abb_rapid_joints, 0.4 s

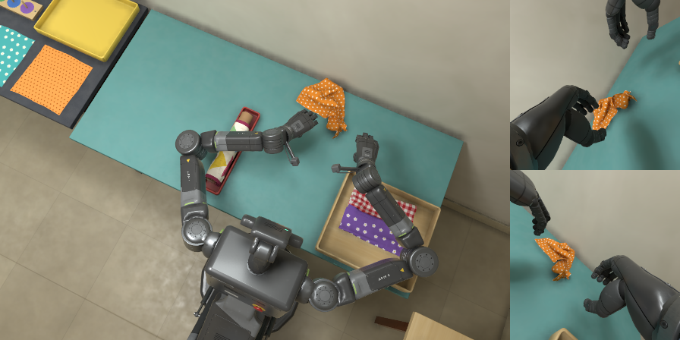R joints 103 49 -80 111 54 -66 55, 591 -154 187, 31 7 -95, 92 22 31, 44, tips 14 17 124, 21 76 126, 4 77 125, -12 76 122, -28 78 110. L joints 88 35 -67 109 42 -67 38, 597 52 165, 41 -4 -91, -77 51 -38, 42, tips 15 -18 124, 21 -76 125, 4 -75 125, -13 -76 122, -28 -78 110. Torso joints 186. Base. Camera -26 -13 1626, 26 11 -96, 42 -91 1
T_ROB_R: MoveAbsJ [103.4,49.4,-80.0,111.0,54.2,-65.6,54.8], vmax, fine, tool0;
T_ROB_R: g_MoveTo 43.9;
T_ROB_R: Set_thumb [14.5,17.3,124.3];
T_ROB_R: Set_index [21.0,76.0,125.5];
T_ROB_R: Set_middle [3.8,76.6,125.3];
T_ROB_R: Set_ring [-12.4,76.4,122.0];
T_ROB_R: Set_little [-27.6,78.4,109.7];
T_ROB_L: MoveAbsJ [88.2,34.7,-67.4,108.6,41.9,-66.9,38.4], vmax, fine, tool0;
T_ROB_L: g_MoveTo 42.3;
T_ROB_L: Set_thumb [15.0,-18.2,124.4];
T_ROB_L: Set_index [21.3,-75.5,125.2];
T_ROB_L: Set_middle [4.0,-75.5,125.2];
T_ROB_L: Set_ring [-12.7,-76.2,121.7];
T_ROB_L: Set_little [-27.7,-78.2,109.7];
Set_torso [186.5];
Set_base [0.0,0.0,0.0];

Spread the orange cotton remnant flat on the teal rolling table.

T_ROB_R: Set_thumb [14.6,17.1,124.3];
T_ROB_R: Set_index [20.9,76.0,125.5];
T_ROB_R: Set_middle [3.8,75.9,125.2];
T_ROB_R: Set_ring [-12.4,76.5,121.9];
T_ROB_R: Set_little [-27.6,78.6,109.7];
T_ROB_L: MoveAbsJ [87.1,35.2,-70.0,107.4,43.2,-56.9,25.8], vmax, fine, tool0;
T_ROB_L: g_MoveTo 40.9;
T_ROB_L: Set_thumb [14.9,-18.4,124.4];
T_ROB_L: Set_index [21.3,-76.5,125.2];
T_ROB_L: Set_middle [4.0,-74.5,125.2];
T_ROB_L: Set_ring [-12.7,-75.2,121.7];
T_ROB_L: Set_little [-27.7,-78.0,109.7];
Set_base [-0.1,-0.1,0.0];
